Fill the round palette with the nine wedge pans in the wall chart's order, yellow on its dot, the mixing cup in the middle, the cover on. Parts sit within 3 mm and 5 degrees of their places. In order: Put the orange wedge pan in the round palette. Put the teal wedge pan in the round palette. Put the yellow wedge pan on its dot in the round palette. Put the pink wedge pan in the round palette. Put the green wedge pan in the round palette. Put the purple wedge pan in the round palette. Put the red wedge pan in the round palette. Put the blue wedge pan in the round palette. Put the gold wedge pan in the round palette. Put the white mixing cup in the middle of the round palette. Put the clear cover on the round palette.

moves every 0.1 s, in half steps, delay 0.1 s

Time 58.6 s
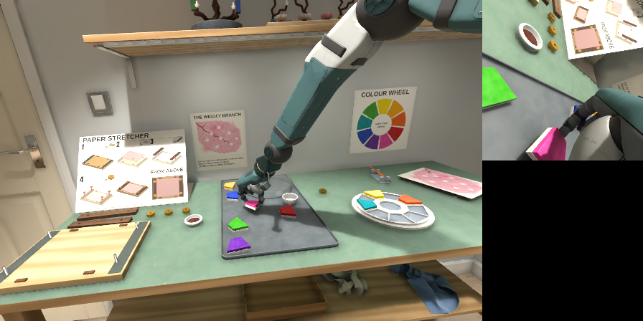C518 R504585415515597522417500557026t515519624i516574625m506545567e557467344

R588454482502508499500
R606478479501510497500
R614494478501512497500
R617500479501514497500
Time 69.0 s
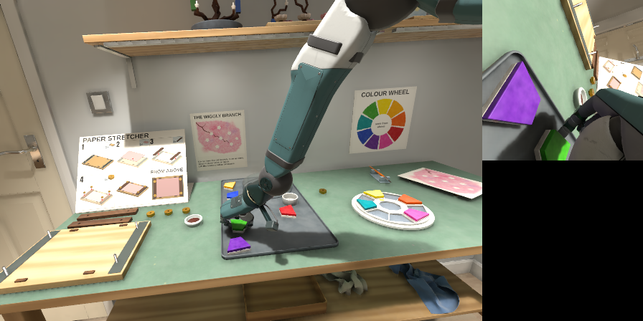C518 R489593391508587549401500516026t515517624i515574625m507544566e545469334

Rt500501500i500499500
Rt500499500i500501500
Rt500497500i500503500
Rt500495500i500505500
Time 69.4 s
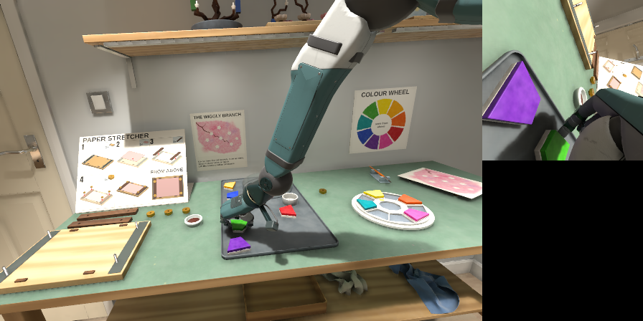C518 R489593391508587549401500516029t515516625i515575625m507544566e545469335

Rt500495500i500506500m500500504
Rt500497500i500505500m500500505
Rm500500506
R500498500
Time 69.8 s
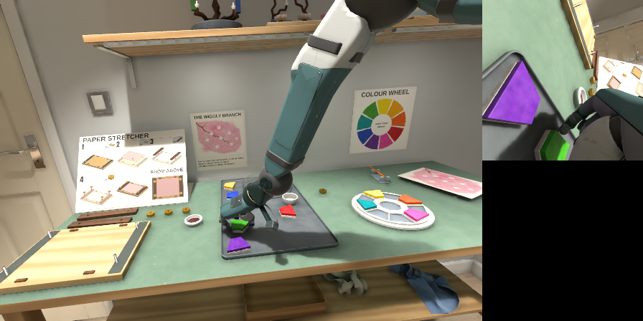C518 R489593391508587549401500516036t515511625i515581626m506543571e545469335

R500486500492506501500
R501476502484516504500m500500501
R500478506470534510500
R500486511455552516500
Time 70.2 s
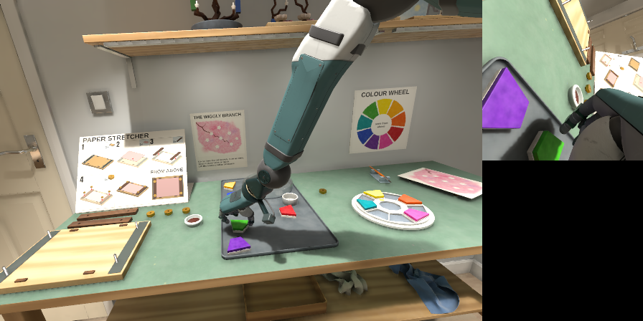C518 R490590391510593536405499530036t515511625i515582626m506543574e547465334

R501490513452560521500
R503492512458564525500
R506494509462566530500
R507498508466566533500
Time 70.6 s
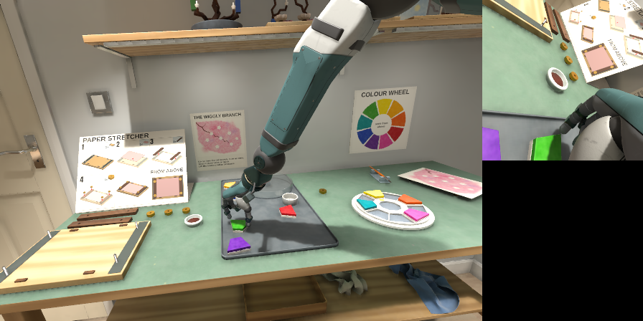C518 R490589392500600501430499571036t515511625i515582626m506543574e549465336

R509502507470566538500
R510506504475564545500
R512510502481560550500
R511514500484554552500
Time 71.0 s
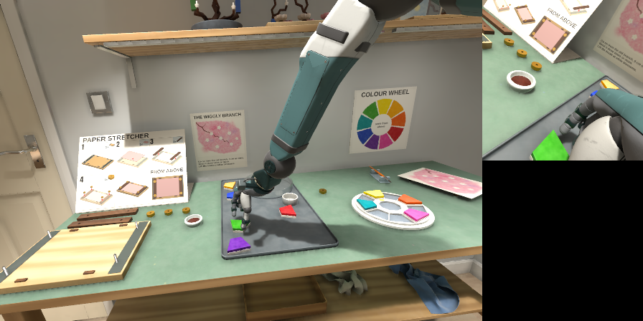C518 R490589392464593490471499596036t515511625i515582625m506543574e551466338

R508522499490538539500
R506526500496520523500
R504518500
hold
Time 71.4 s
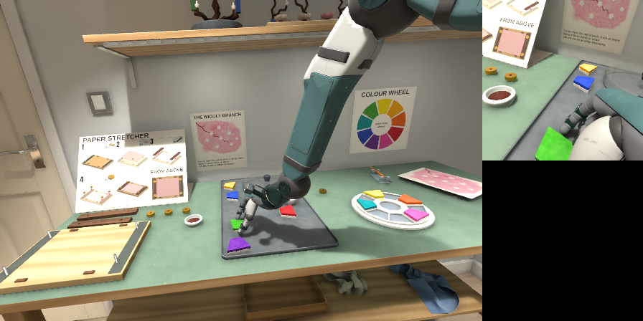C518 R491594392445583494490500599036t515511625i515582625m506543574e550471340

R500500500500500500500
hold
Rt500505500i500495500
hold
Ri500495500
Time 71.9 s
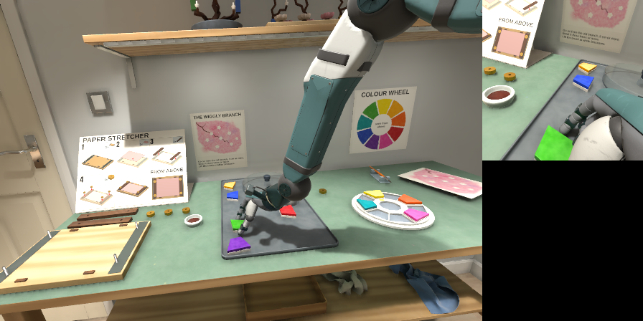C518 R491594392445583494490500599031t515514625i515578626m506543574e550471340

Rt500504500i500495500
Rt500504500i500495500
Rt500499500i500499500
Rt500503499i500496499
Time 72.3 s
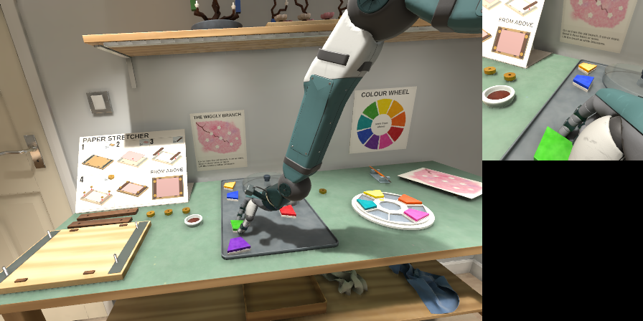C518 R491593392445583494490500599028t515516625i515575626m506543574e550471340

Rt500505499i500495499m500500497
R500500500501498497500t500506499i500494499
R496498501503484481500m500500497
R493496503507468465500m500500497
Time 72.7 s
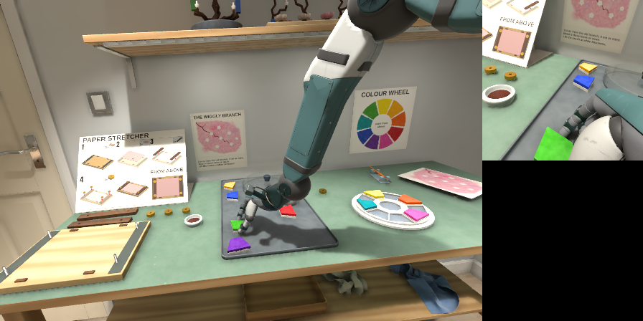C518 R491594392450586493485500599027t515517624i515574625m507543571e550471340

R492496501511458457500m500500497
R491496499515450455500m500500497
R491496499520446458500
R492498497522444463500
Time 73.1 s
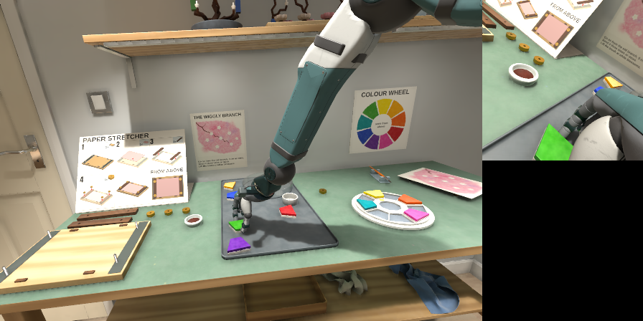C518 R490593392488599493446499584027t515517624i514574625m507544567e549469338

R493500494525444466500
R493500494527444470500
R496500495529448476500
R498500494527456481500
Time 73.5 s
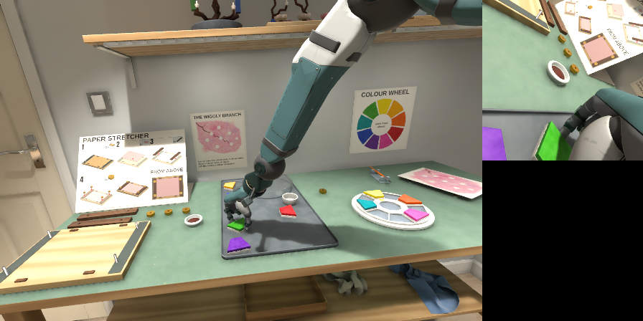C518 R490593392507599510419500559026t515517624i514574625m507544567e548469337

R499500496515474490500
hold
R499500498500498500500
hold
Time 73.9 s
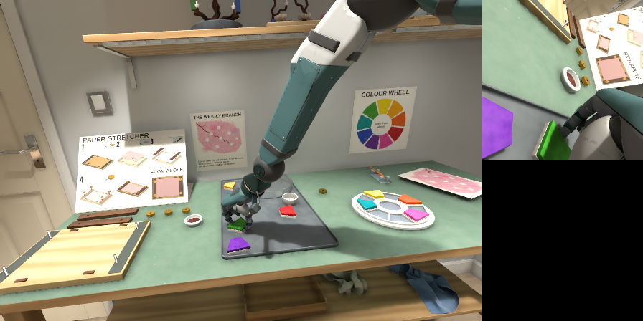C518 R490593392510598518413500549026t515517624i514574625m507544567e547469336

R500500500500500500500t500504500i501496500
Rt500501500i500499500
Rt500499500i500501500
Rt500497500i500503500
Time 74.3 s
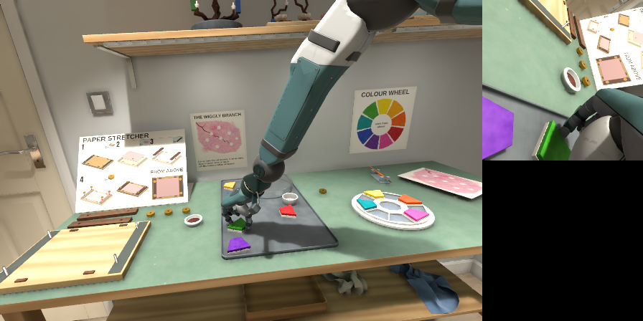C518 R490593392510598518413500549028t515516624i514575625m507544567e547469336

Rt500495500i500505500
hold
Rt500498500i500504500m500500503
Rm500500505
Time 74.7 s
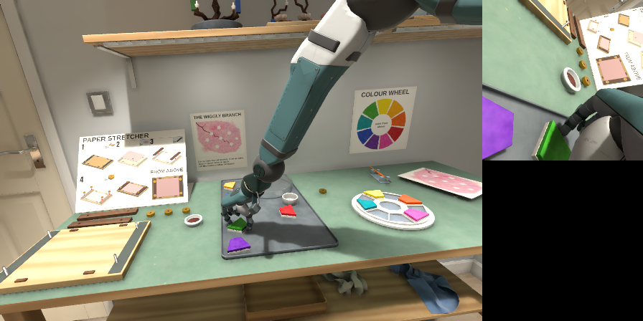C518 R490593392510598518413500549034t515512624i514580625m507543568e547469336

R500496500m500500505
R501484502495508504500m500500504
R501474504490518506500
R504480505478536515500
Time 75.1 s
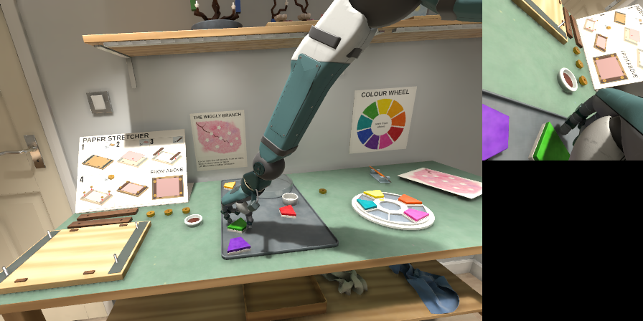C518 R490590392508599511418500557035t515512624i515581625m507543573e548466336

R509496505472550522500
R507514506478542520500m500500501
R503526503487524512500
R503520501
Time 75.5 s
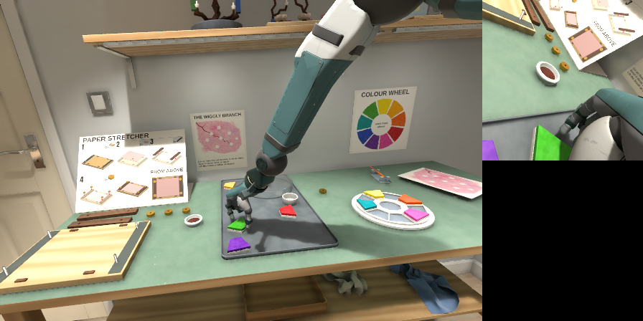C518 R490593392497600496436501576035t515512624i515581625m507543574e549468338

hold
hold
hold
Rt500505500i500495500
hold
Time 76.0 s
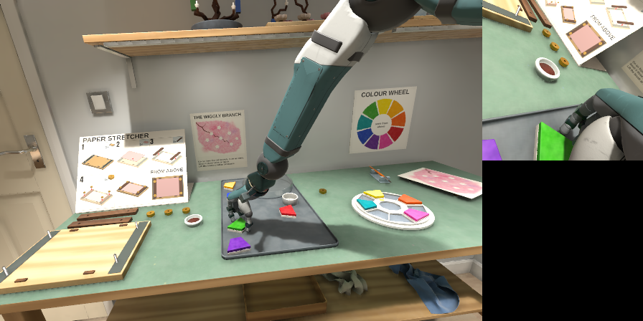C518 R491593392497600497435500576033t515513624i515580625m507543574e549469338

Rt500505500i500495500
Rt500504500i500495500
Rt500504500i500495500
Rt500499500i500499500
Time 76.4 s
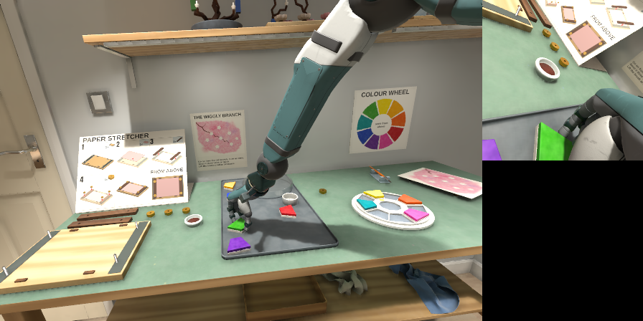C518 R491593392497600497435500576026t515517624i514575626m507543574e549469338

Rt500504499i501496499m500500498
Ri501495499m500500497
R500500500502498499500t501506499i501494499m500500497
R497500499511478489500m500500497
R496500495524456480500m500500497
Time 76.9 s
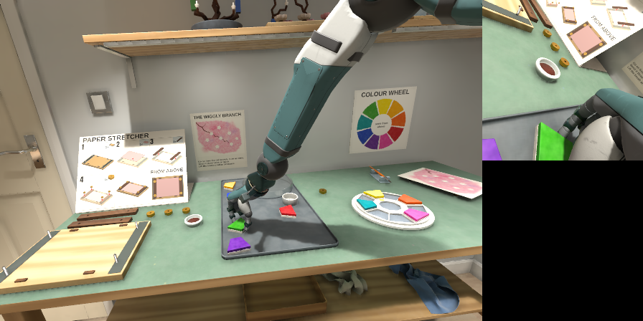C518 R491593392500600500430500572026t515518624i515574625m507543571e549469338

R497500493533444476500t500505500m500500497
R498500490538440476500m500500497
R498502490543442478500
R501504491547444483500
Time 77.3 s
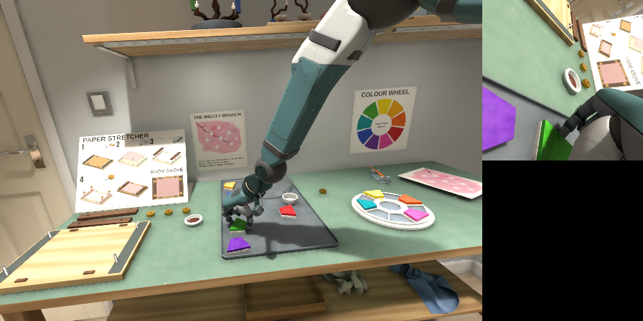C518 R490593392511593536405499530026t515518624i515574625m507543567e547468336

R503506490549450487500
R503506492546460492500
R502504495529478497500
hold
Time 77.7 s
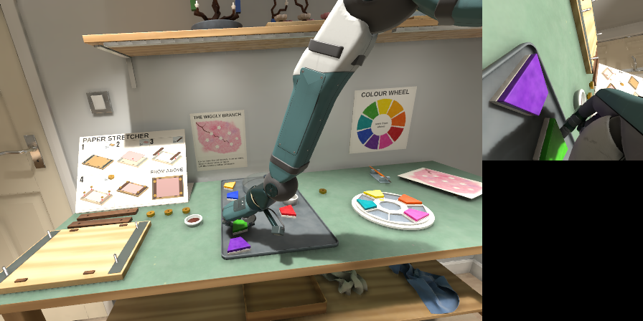C518 R491594391504579561400500507025t515518624i515574625m507543567e545470335

hold
R500500500500500500500
R500496500
R501476502
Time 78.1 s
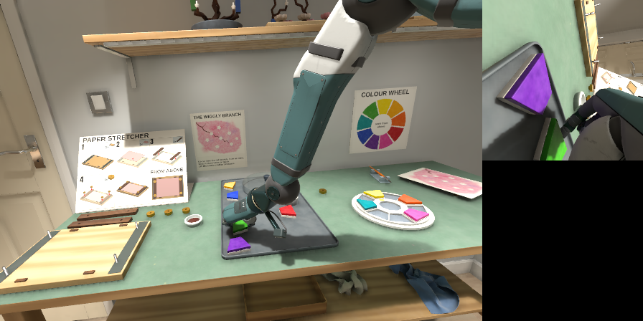C518 R491593391504579562400500506025t515518624i515574625m507543567e545470335

R508452503500502500500
R534438510498506501500
R565438517497512499500
R592458526497516499500
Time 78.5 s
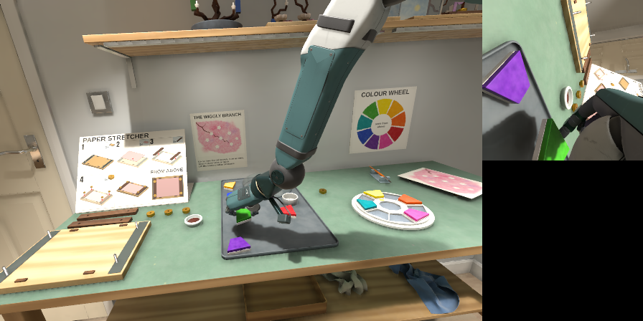C518 R498581393506579561401500511025t515518624i515574625m507543567e550458334

R609482530497520499500
R614496532496522501500
R615498534496524501500
R615498534496524501500
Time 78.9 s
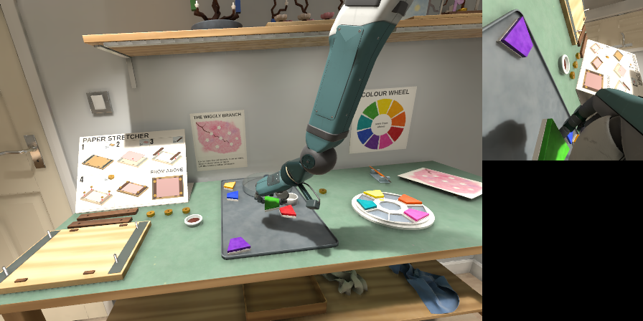C518 R522579399515581557404500527025t515518624i515574625m507543567e561452339

R615500534496524500500
R615500534496526500500
R615500534498526501500
R615500534498526501500
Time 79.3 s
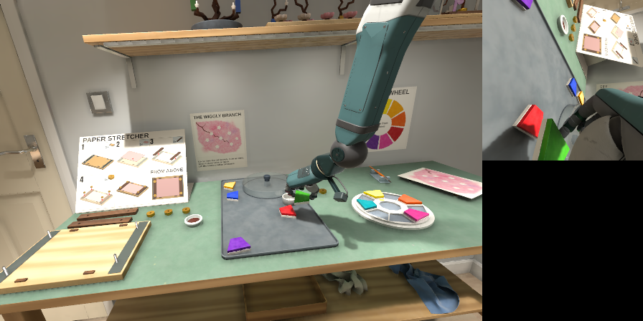C518 R546579405525582551411500545025t515518624i515574625m507543567e572450345

R615500534496526501500
R614500532496526501500
R614498532498526501500
R616498531498526501500
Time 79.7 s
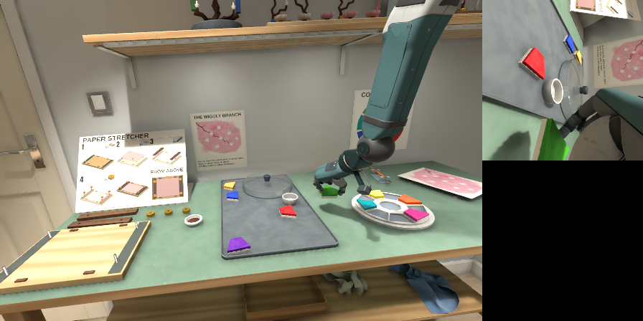C518 R571579411533584543421500562025t515518624i515574625m507543567e585449349

R616502531498526501500
R610510532498526501500
R602518528498524501500
R573528520500516500500
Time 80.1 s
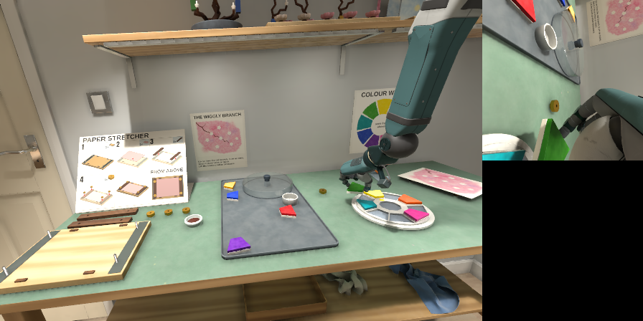C518 R596582418540585534436500576025t515518624i515574625m507543567e598451353

R541532512500508500500
R519522503500504500500
hold
R502500499
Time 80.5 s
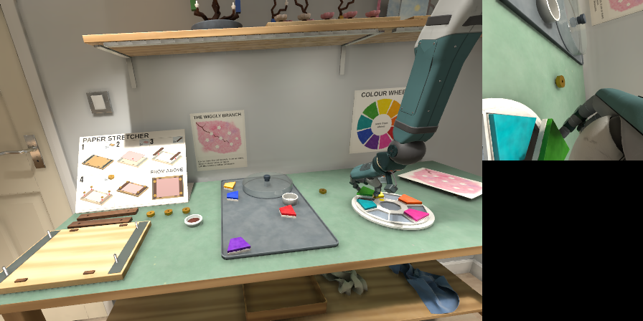C518 R600586419541585533438500578025t515518624i515574625m507543567e600455355

hold
R500502500
R500512500
R500520500501498497500
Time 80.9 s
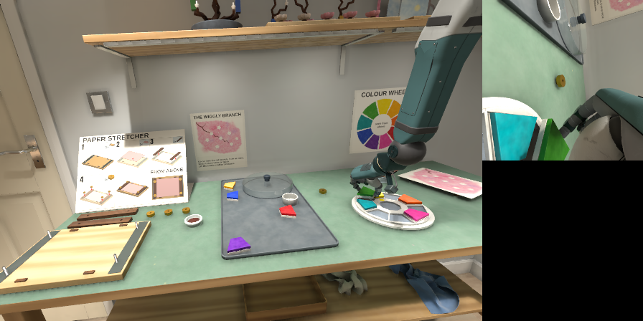C518 R600587418541585533438500578025t515518624i515574625m507543567e600456356

R500522500
R500520500500500500500t501505499m500501499
R500512500
hold
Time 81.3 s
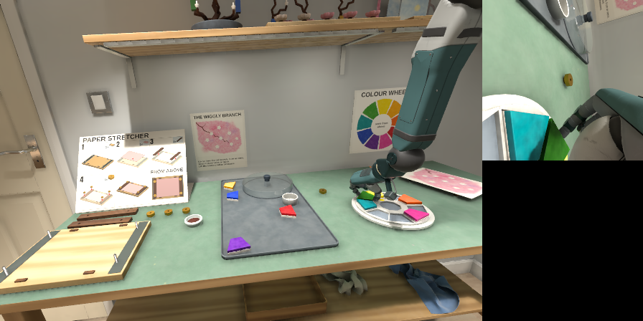C518 R600591419541585533437500578026t515518624i515574625m507544566e600459357

hold
Rt501502500i500498500
Rt500500501i500500501
Rt500498500i500502500
Rt500496500i500503500
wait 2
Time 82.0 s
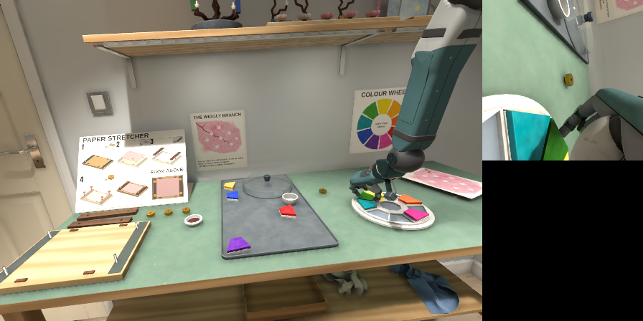C518 R600591419541585533437500578030t515516624i515577626m507544566e600459357

hold
hold
R498488501t501499500
R498468501499502503500
R484448491496502506500i500501500m500499503
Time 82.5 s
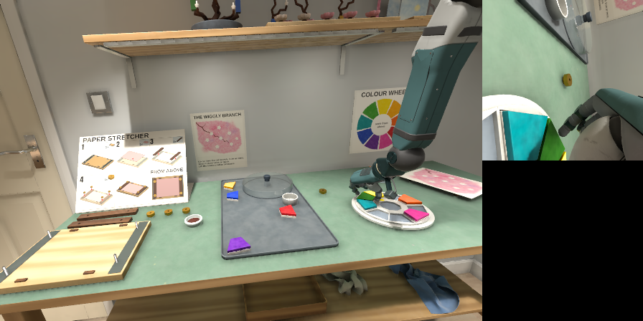C518 R600588419541585533438500578032t515514624i515577626m507544566e600457356

R458434480494502511500m500499505
R430442470491502516500i500501500m500500506
R407466462492504523500i500501500m500500505
R399486456495508530500
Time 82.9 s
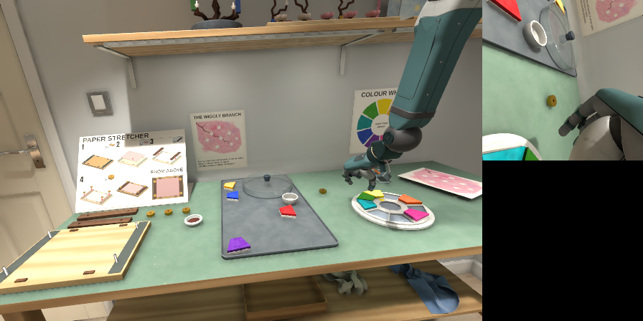C518 R585577412531591527439497580032t515514624i515578626m507544572e594445349

R397496453499512535500
R399500452503512540500
R402500453508512542500
R401502451508508542500t500501500
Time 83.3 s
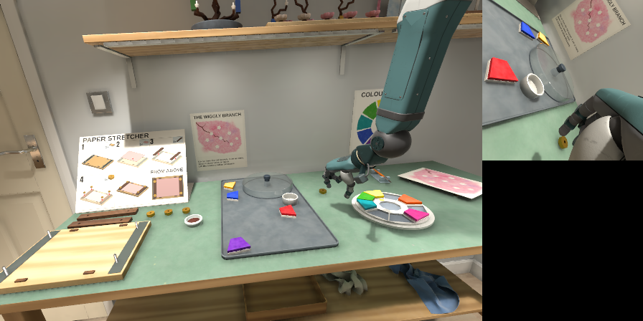C518 R563576403507596528451479584032t515514624i515579626m507543574e583445346

R399502452506504541500
R397500453498502538500
R395500453484502530500
R397500457471502524500
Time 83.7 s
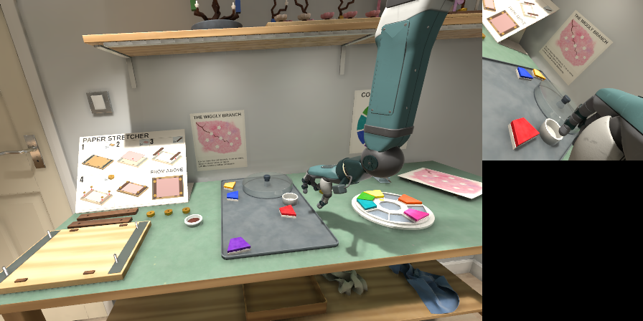C518 R537577391480595523461471588031t515515624i515579626m507543574e571448343

R398500459465506520500
R398500459462508517500
R398500459462512517500
R397500457467512520500
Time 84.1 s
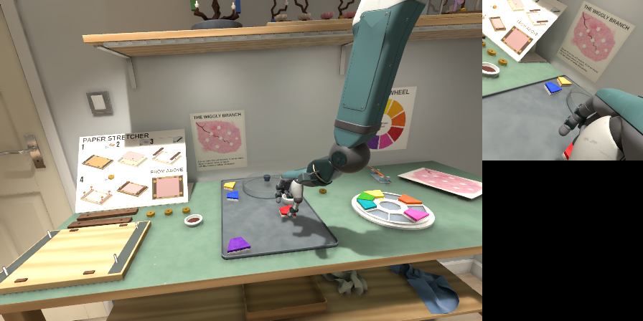C518 R518577383468595501470489595031t515515624i515579626m507543574e562447336

R393502454474510521500
R398512455481508523500
R408530457488504520500
R430542465493502516500
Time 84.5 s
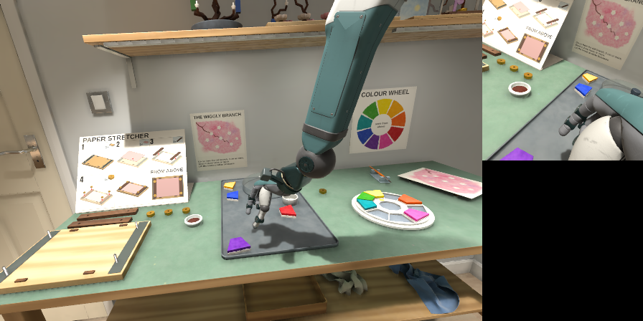C518 R493581373453587488476500597031t515515624i515579626m507543574e551453331

R462544481496502512500
R486532493
R497514497
hold
